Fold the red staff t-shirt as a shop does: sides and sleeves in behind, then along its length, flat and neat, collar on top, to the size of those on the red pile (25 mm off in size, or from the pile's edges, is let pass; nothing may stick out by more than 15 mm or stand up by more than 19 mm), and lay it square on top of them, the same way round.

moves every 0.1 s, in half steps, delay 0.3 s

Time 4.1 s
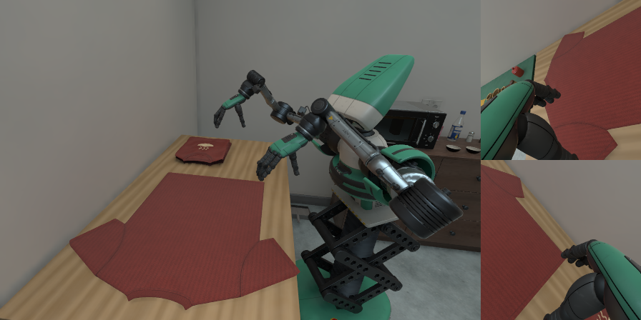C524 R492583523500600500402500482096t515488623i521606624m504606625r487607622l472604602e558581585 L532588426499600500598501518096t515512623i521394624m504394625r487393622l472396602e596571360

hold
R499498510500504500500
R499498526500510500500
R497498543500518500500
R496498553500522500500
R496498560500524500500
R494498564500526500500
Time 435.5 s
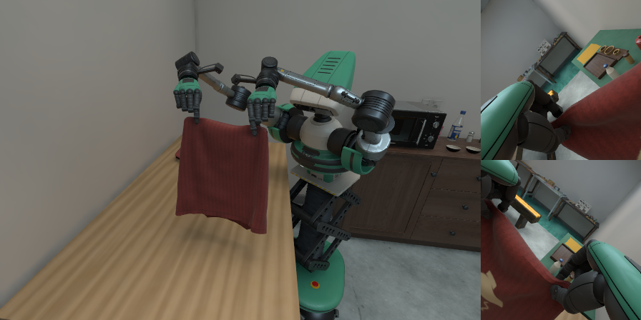C524 R469555437513593467511466407000t516539623i516557624m507545563r490543556l478542551e500555536 L512555421503593463529535589000t516461623i516442624m507455562r490457556l478458551e597540435

hold
R504498501500502500500 L502498494498504499500
R509500502500506500500 L504498490500508497500
R512500505501510498500e488492535 L505498486500510497500
R513498506501512498500e490490536 L505498486500510497500
R514498505500512497500e492490533 L505498483498512499500
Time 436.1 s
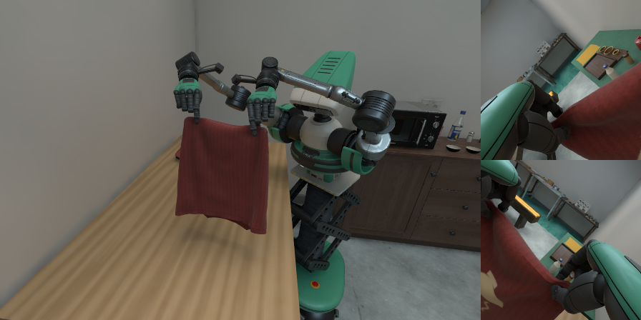C524 R469555437513593467509465407000t516539623i516557624m507545563r490543556l478542551e500555537 L512555420503593463531535588000t516461623i516442624m507455562r490457556l478458551e597540434

R516502503500512497500 L506500481500512497500
R514500502500514497500 L504498480500514497500
R516498503501514498500 L504496480500514497500
R520498504500514497500 L504498480498514499500
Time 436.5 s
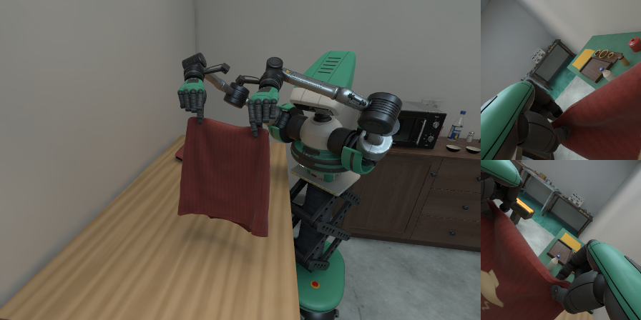C524 R472555438511593466501466406000t516539623i516557624m507545563r490543556l478542551e498554544 L513555417501593462539535586000t516461623i516442624m507455562r490457556l478458551e601541432

R520498504500514497500 L504498480497516497500
R521498503500516497500 L501498477498516496500
R520500501500518497500t501513495 L501498477500516497500
R523500501500518497500 L501500477500518497500
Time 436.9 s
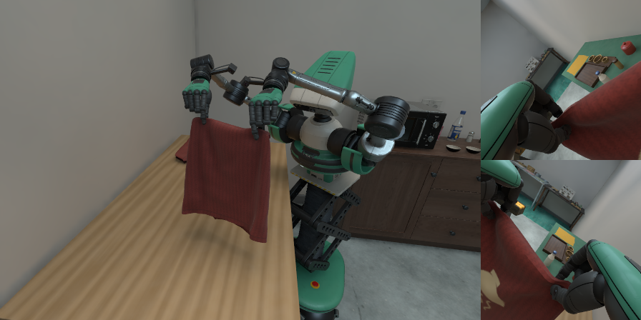C524 R475555438510593465492466406000t516539623i516557624m507545563r490543556l478542551e497552550 L514555412499592462547534581000t516461623i516442624m507455562r490457556l478458551e604543428

R524500503501518496500 L503500476497518497500
R527498502500518497500 L500500476497518497500e521506489
R527498502500518497500 L500498476497518497500
R527500502500518497500 L500498476497520497500
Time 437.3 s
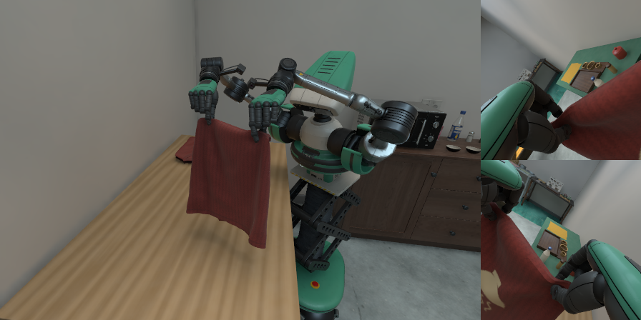C524 R480555438507593464480466408000t516539623i516557624m507545563r490543556l478542551e497549555 L514555408497592461558533574000t516461623i516442624m507455562r490457556l478458551e608545425

R528498501498520496500e521470516 L500498476497520497500
R530498499498520496500e525466514 L498500477497520497500
R530498499498520496500e525468508 L498498477497520497500
R530500499500520497500e519478503 L500498479497520497500
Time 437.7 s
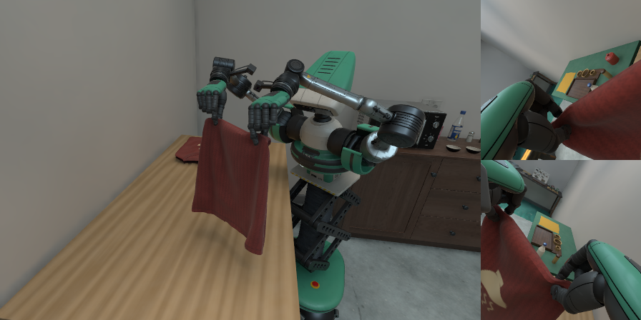C524 R485555439505593463467467412000t516539623i516557624m507545563r490543556l478542551e500545558 L514555402494591459568533565000t516461623i516442624m507455562r490457556l478458551e612547422

R532500496500522497500e514486499 L498500477497520497500
R534498495498522496500e510490495 L497500479497520497500
R534500495498520496500e509492492 L497498479497520497500
R534498495497520497500e509492489 L496496480496520499500
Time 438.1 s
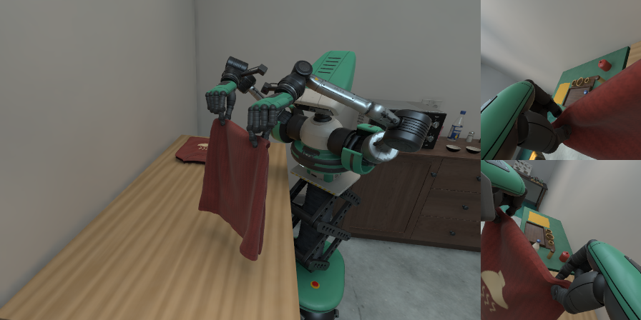C524 R491555438502592462454467417000t515539623i516557624m507545563r490543556l478542551e504539560 L513555398491590458577533554000t516461623i516442624m507455562r490457556l478458551e615549420

R534498495498520499500e508494485 L496500480496520499500
R535498493497520497500e507494482 L496498483496520499500
R535500493498520496500e507496480 L496500483496520499500
R535500493498520496500e508498475 L496498483496520499500
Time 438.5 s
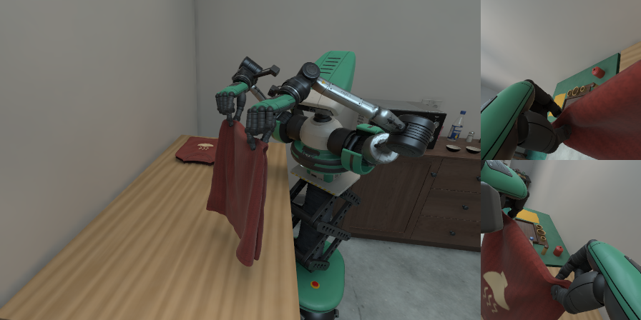C524 R498555437499592460442467426000t515539623i516557624m507545563r490543556l478542551e506537559 L512555393487590457585533542000t516461623i516442624m507455562r490457556l478458551e617552418

R535498491497522497500e509498471 L495498485496520499500
R533500489497520497500e515494471 L495498488496520499500
R535500488498520499500e516494469 L495498488496520499500
R533498489498520499500e516496466 L498500487496520499500
